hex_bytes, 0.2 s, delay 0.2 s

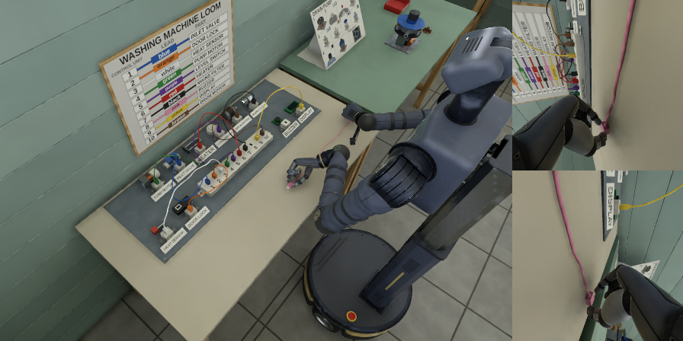R 491 1172 1168, 49 64 59, -78 1 63, 14, tips 15 27 125, 16 68 126, 6 43 74, -10 40 66, -22 39 59. L 178 1173 788, -51 62 -60, 76 0 -64, 6, tips 16 -32 123, 16 -62 124, 6 -44 73, -10 -40 65, -21 -39 59. Base. Camera 1194, 2 81 58, 100 -3 0

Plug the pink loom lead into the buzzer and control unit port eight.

816801813800800800DB1800800800800800800800800800800800800800800800822801818800800800DB4800800800800800800800800800800800800800800800800800800
